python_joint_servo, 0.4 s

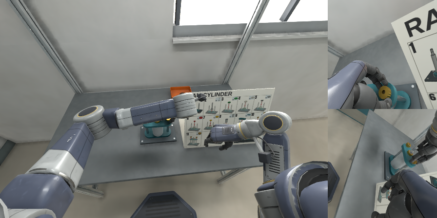R joints 91 28 -67 121 72 -112 -55, 312 -241 132, 0 0 -100, 34 94 0, 27, tips 15 18 124, 15 76 125, 6 44 74, -10 40 66, -22 39 60. L joints -5 69 -78 87 31 -111 102, 465 -61 155, 0 -1 -100, -91 -42 1, 26, tips 15 -26 124, 24 -67 126, 6 -67 125, -10 -40 66, -21 -39 60. Torso joints 592. Base. Head -5 50. Camera 110 -8 648, 64 -5 -77, -9 -100 0
right.servo_j([1.588, 0.486, -1.169, 2.114, 1.251, -1.951, -0.965])
right.gripper.move(0.027)
right.move_thumb(0.015, 0.018, 0.124)
right.move_index(0.015, 0.076, 0.125)
right.move_middle(0.006, 0.044, 0.074)
right.move_ring(-0.010, 0.040, 0.066)
right.move_little(-0.022, 0.039, 0.060)
left.servo_j([-0.094, 1.209, -1.353, 1.510, 0.549, -1.936, 1.785])
left.gripper.move(0.026)
left.move_thumb(0.015, -0.026, 0.124)
left.move_index(0.024, -0.067, 0.126)
left.move_middle(0.006, -0.067, 0.125)
left.move_ring(-0.010, -0.040, 0.066)
left.move_little(-0.021, -0.039, 0.060)
torso.move(0.592)
base.move(0.000, 0.000, 0.000)
head.move(-0.086, 0.872)

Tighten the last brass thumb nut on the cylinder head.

right.servo_j([1.589, 0.484, -1.170, 2.115, 1.249, -1.951, -0.965])
right.move_index(0.014, 0.076, 0.125)
right.move_little(-0.021, 0.039, 0.060)
left.servo_j([-0.180, 1.302, -1.418, 1.364, 0.710, -2.017, 2.060])
left.gripper.move(0.008)
left.move_thumb(0.016, -0.032, 0.123)
left.move_index(0.023, -0.062, 0.124)
left.move_middle(0.006, -0.063, 0.124)
left.move_little(-0.022, -0.039, 0.059)
